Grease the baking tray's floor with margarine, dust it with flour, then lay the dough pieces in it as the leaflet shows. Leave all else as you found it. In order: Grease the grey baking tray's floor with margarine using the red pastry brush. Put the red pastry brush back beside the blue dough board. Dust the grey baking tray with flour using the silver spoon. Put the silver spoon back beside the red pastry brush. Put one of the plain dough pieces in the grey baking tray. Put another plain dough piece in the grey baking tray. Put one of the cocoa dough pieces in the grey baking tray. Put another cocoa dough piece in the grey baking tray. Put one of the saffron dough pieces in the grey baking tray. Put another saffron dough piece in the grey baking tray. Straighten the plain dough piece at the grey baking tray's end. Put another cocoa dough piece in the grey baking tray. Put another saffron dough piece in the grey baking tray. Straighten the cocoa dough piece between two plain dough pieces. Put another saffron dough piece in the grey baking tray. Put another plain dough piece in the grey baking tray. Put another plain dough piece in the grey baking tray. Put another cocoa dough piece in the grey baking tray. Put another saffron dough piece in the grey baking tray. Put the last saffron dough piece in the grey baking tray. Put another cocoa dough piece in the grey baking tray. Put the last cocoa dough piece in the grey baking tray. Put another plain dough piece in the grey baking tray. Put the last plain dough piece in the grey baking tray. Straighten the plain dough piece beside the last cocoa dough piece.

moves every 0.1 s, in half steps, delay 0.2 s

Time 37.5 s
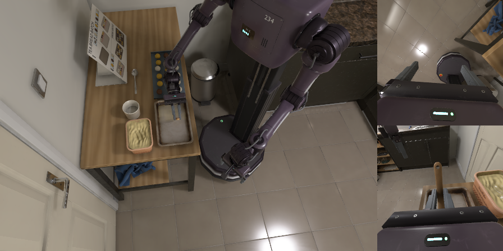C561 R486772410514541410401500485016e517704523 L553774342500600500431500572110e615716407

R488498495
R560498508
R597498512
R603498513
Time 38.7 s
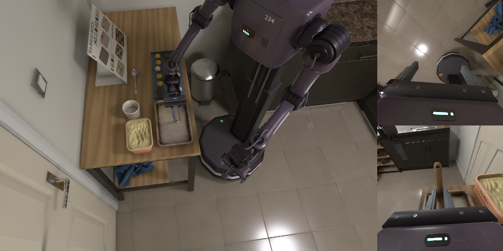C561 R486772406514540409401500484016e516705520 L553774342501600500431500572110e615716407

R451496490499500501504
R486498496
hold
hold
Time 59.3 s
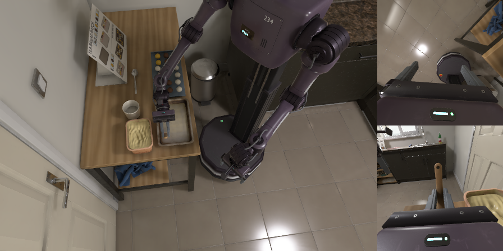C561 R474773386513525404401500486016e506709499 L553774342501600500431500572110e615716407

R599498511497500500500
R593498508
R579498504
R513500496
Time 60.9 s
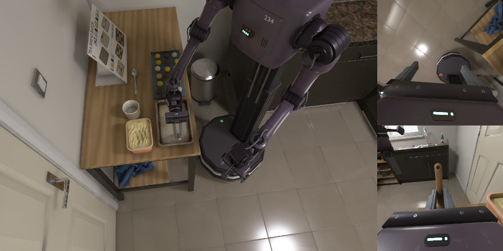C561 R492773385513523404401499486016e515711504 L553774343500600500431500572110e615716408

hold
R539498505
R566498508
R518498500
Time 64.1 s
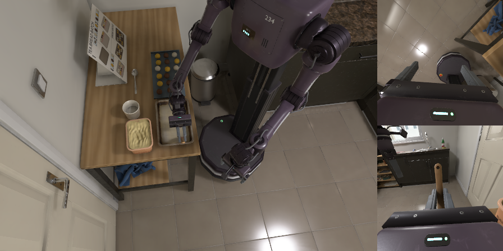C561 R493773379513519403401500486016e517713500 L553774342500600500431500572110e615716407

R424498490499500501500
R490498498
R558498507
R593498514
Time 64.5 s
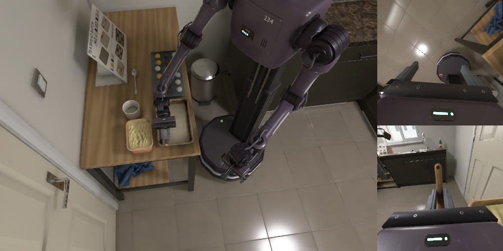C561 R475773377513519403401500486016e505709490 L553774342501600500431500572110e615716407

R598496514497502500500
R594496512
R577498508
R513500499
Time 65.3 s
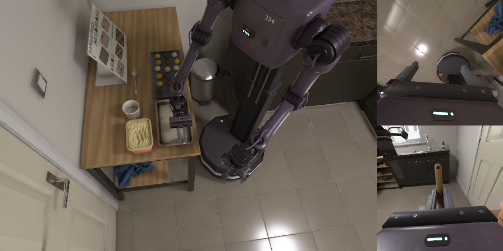C561 R494773378513517402401500486016e517713499 L553774342501600500431500572110e615716407

hold
R499478514
R496456525501500501500
R500448530507508507500
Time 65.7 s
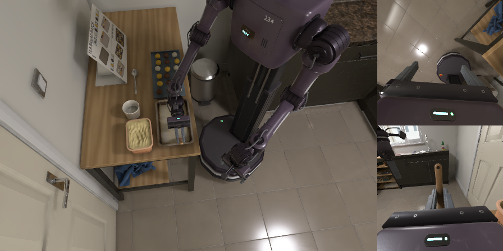C561 R493772379513517402401500486016e516713498 L553774342500600500431500572110e615716408

R510450532513516515500e556494565
R514466533517522519500
R511484536520524520500
R508496539520524520500
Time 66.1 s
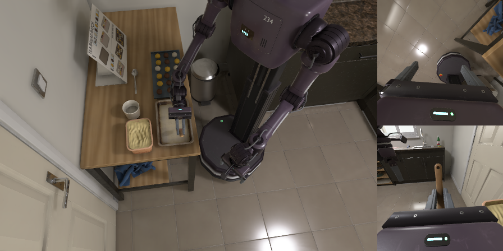C561 R493762385504525403400493494016e523711511 L553774342501600500431500572110e615716408

R505502539519524521500
R502506538520522520500
R499506541522522518500
R495506542523522517500
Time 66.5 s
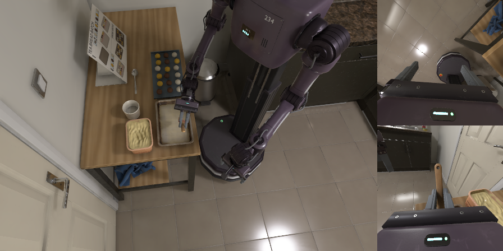C561 R495762394482539410403477510016e536708521 L553774342501600500431500572110e615716407

R489508542526522517500
R484510542526522514500
R478512541528522510500
R471512542531520507500
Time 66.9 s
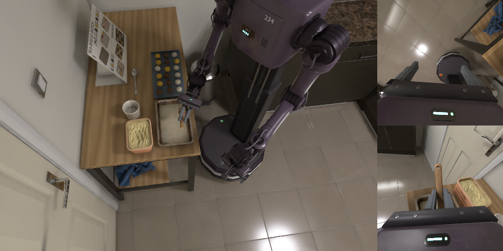C561 R493763403462552423409462520016e545706525 L553774342501600500431500572110e615716407

R465514542532518503500
R459516542534516499500
R457516542534516496500
R455516540533514492500
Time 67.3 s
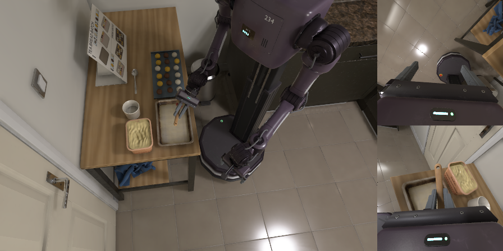C561 R486767413450566444414454522016e550706523 L553774342501600500431500572110e615716407

R454518539532512488500
R451518541532512485500
R455516543529510485500
R472510528519506491500
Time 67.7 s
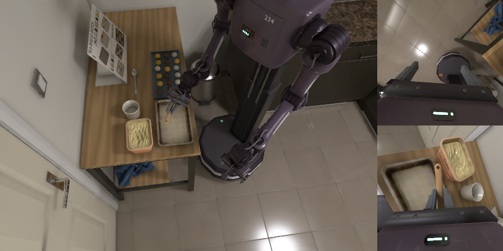C561 R476771421451581467413455519016e546710517 L553774342501600500431500572110e615716407

R492502510
hold
hold
R531492502490494507500e533488522
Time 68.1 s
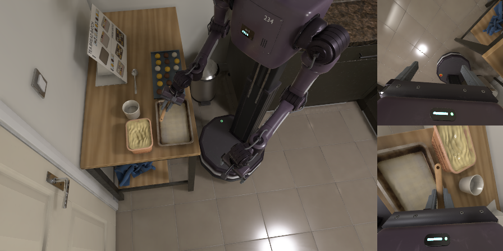C561 R470773426455587479411458518016e541712513 L553774342501600500431500572110e615716407

R558486505477490513500e557472548
R566486505471488513500
R562490503470486511500
R547494498469484504500
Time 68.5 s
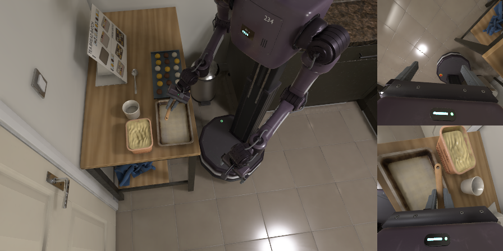C561 R478771426451581467413455518016e548709518 L553774342501600500431500572110e615716407

R529494496469482495500
R517496495471482491500
R511496498472480487500
R507494502474480486500
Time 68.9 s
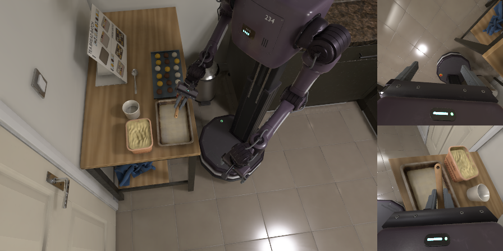C561 R487770426456570444411458518016e553701530 L553774342501600500431500572110e614716407

R504494502474480486500
R504492502474480486500
R503492503474480486500
R501492501477480486500
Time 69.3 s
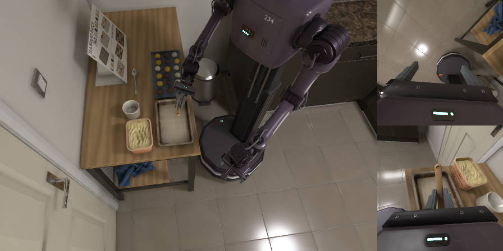C561 R488769425472560425405471511016e546697537 L553774342501600500431500572110e614716407

R503490503478480485500
R503488503477478483500
R506490500478478482500
R506500500481478482500
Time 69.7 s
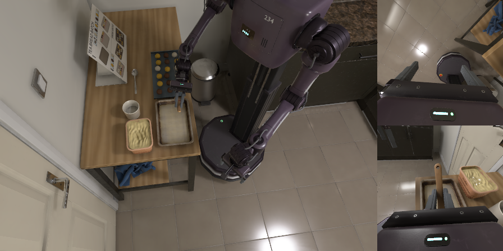C561 R489767426491547412401483501016e536696539 L553774342501600500431500572110e615716407

R506510500484480485500
R503508500491488490500
R503502500497496497500
hold
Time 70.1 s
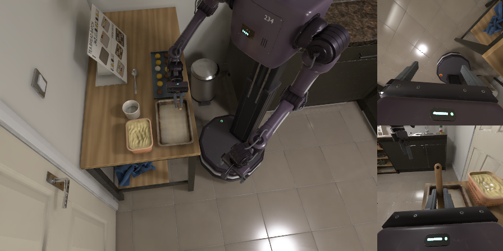C561 R489768426511534407401495487016e525697536 L553774342501600500431500572110e615716407

hold
hold
R503526503
R501550507
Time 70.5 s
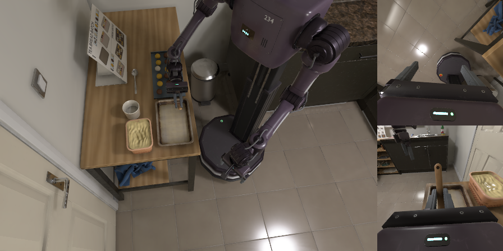C561 R490768426511534407401495486016e524698535 L553774342501600500431500572110e615716407

R501542504497500500500
R507522502497500500500
R537508505
R556504506500500500500
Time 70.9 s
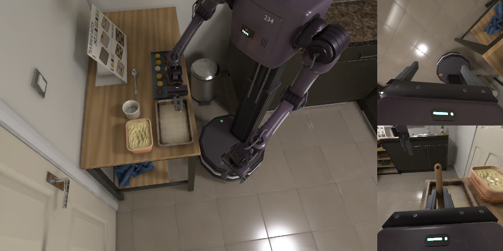C561 R489776427511532406401495486016e522700532 L553774342501600500431500572110e615716407

R507502496
R453500486
R488498489
R547500498
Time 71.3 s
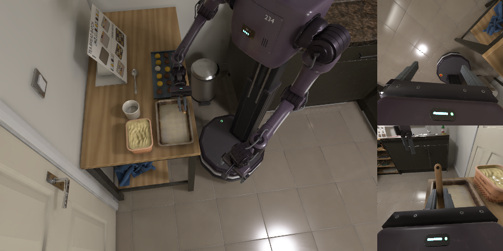C561 R492777426511532406401495487016e525700532 L553774343500600500431500572110e615716407

R518498490
R464496478497500500500
R494498478
R549500488
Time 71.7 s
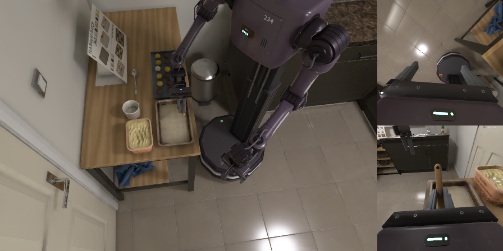C561 R492777424511532406401495487016e524701531 L553774342501600500431500572110e615716407

R515498487
R460496482
R492498488
R550500496499500499500
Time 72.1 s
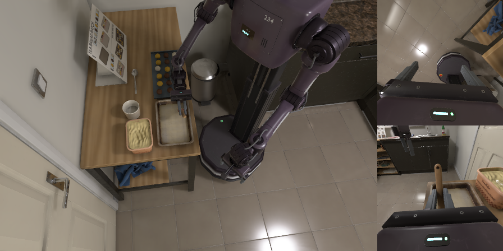C561 R493777420511532406401495486016e524703529 L553774342500600500431500572110e615716407

R515498492
R458496486
R492498488
R550500496
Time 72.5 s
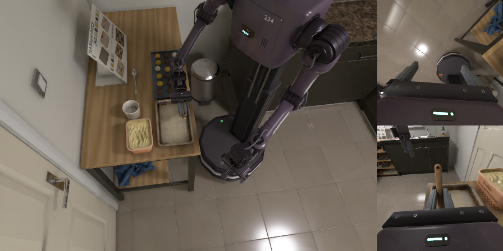C561 R493776418511531406401496487016e524703527 L553774342500600500431500572110e615716407

R519500494
R451498482499500496500
R409498474500500492500
R401498473502500490500
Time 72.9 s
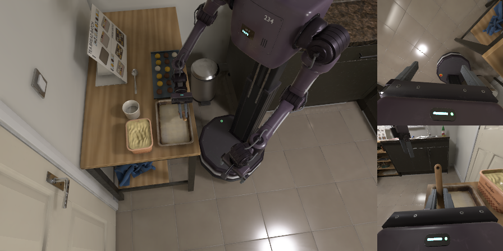C561 R494777415512530405401496486016e524704526 L553774342500600500431500572110e615716407

R404498476500500492500
R422498479500500494500
R495498491
R558498502
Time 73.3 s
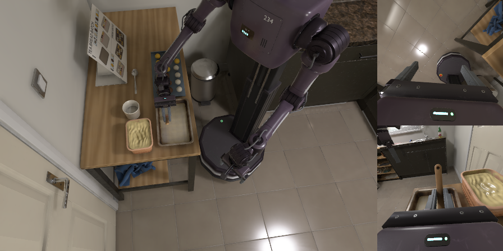C561 R472777410514530406401503487016e510706515 L552774342501600500431500572110e615716407

R520496495
R457496485
R488498487
R547502495499500499500
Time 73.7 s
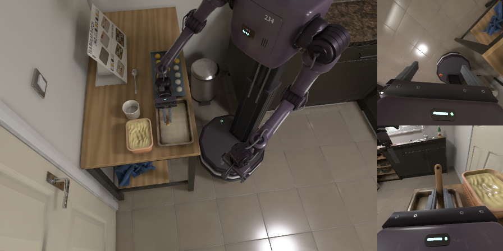C561 R474776408514530405401503487016e510706514 L553774343500600500431500572110e615716408

R517500495
R462496488
R493496490
R550498496
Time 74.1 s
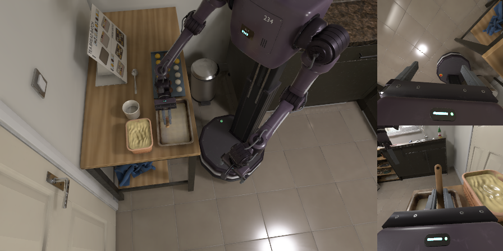C561 R474777406514529405401504487016e509707512 L553774342501600500431500572110e615716407

R516500491
R456496475
R484496455
R537500445500500500500
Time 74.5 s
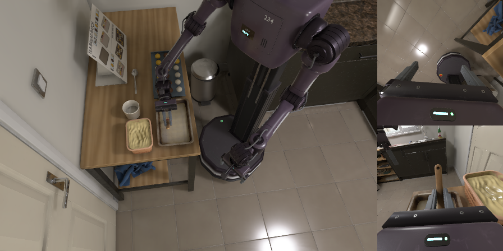C561 R474777403514529405401504487016e510707511 L553774343500600500431500572110e615716407

R517500456
R476496473
R509496489
R562500501e546514518
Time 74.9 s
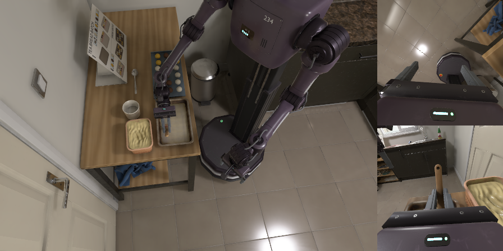C561 R474777393514529405401504487016e508709503 L553774342501600500431500572110e615716407

R559498506e544514519
R527496503497500500500
hold
hold
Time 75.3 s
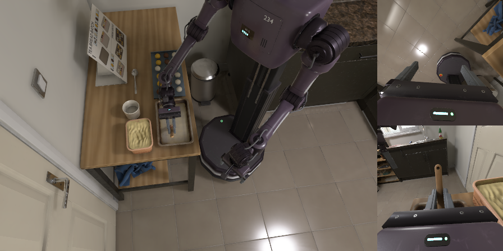C561 R482776393514528405401504487016e513710505 L553774342501600500431500572110e615716408

hold
R501498501
R479496497
R438498485
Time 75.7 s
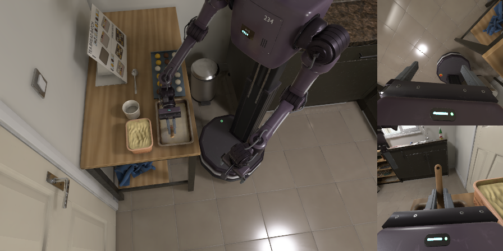C561 R482777393514528405401504486016e513710504 L553774342501600500431500572110e615716407

R454498485
R529498493
R544500498
R481496490
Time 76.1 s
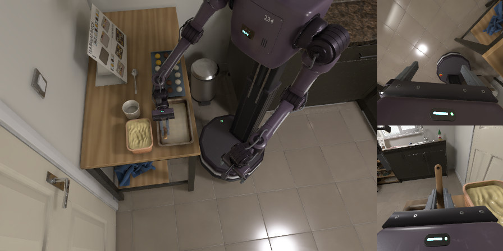C561 R475777390515528405401504486016e506709498 L552774342501600500431500572110e615716407

R470496487
R530498492
R540502494
R477498489
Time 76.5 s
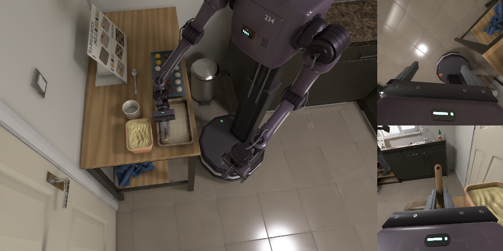C561 R476776388515528405401504486016e506709497 L553774342501600500431500572110e615716408

R467496487497500500500
R530498495
R543500497
R479496489
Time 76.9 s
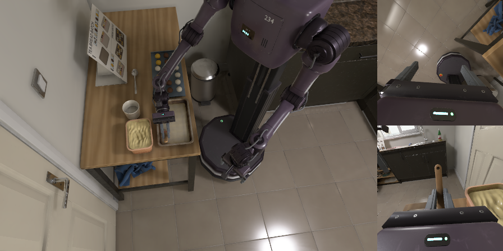C561 R476777386514527405401504486016e506709495 L553774342501600500431500572110e615716408

R468496486
R529498493
R541502495500500500500
R478498490
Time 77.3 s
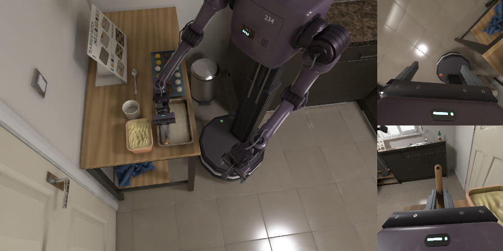C561 R476776383514527405401504486016e506710494 L553774342501600500431500572110e615716408

R467496487
R529498493
R541500495499500499500
R477496489
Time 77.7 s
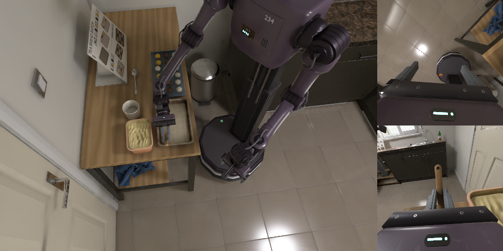C561 R476777381514527405401504486016e506710492 L553774342501600500431500572110e615716408

R467496487
R530498495
R543502497
R477498489
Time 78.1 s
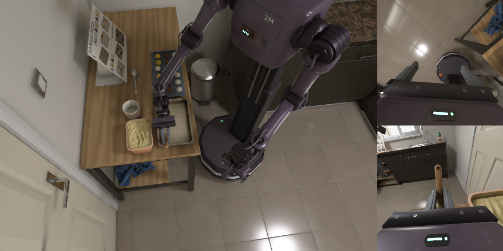C561 R476777379515526404401504486016e505710489 L553774342501600500431500572110e615716408

R468496486
R529498493
R543500497500500500500
R478496487
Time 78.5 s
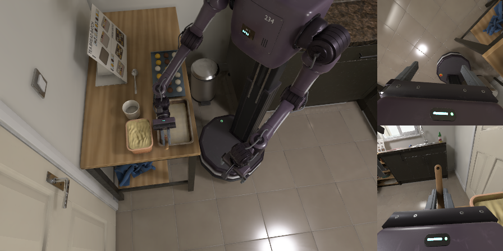C561 R477777376515526404401504486016e505709487 L553774342501600500431500572110e615716408

R467496487497500500500
R528498499
R539502505
R476496497
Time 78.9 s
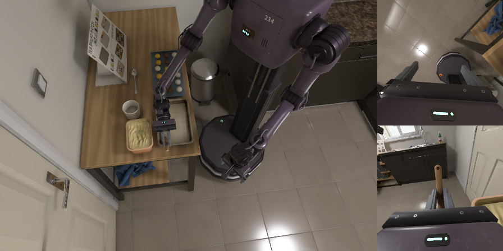C561 R477777374515525404401504486016e505709485 L553774342501600500431500572110e615716408

R466496495
R528498502
R539502505
R475496496
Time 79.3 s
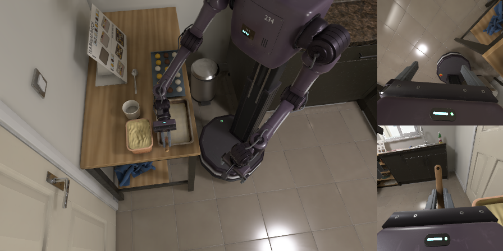C561 R477777374515525404401504486016e505709485 L553774342501600500431500572110e615716408

R466496493497500500500
R530498500
R539500505
R476496497
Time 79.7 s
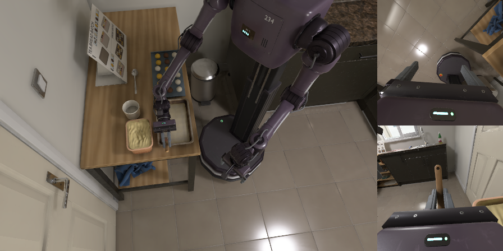C561 R478777373514524404401504486016e505709484 L553774342501600500431500572110e615716408

R468496494
R528498502
R539500505500500500500
R476496494
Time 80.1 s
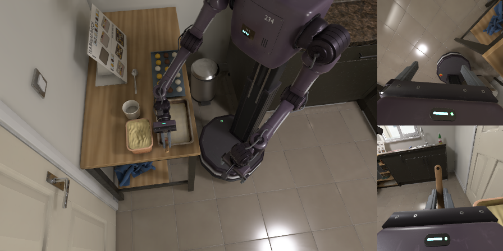C561 R478776373514524404401504486016e505709484 L553774342501600500431500572110e615716408

R466496493
R528498502
R563500511
R541496509
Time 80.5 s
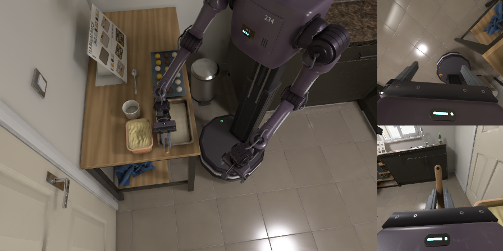C561 R478776372515524404401504486016e505709483 L553774342501600500431500572110e615716408

R514496504497500500500
hold
hold
R499478511
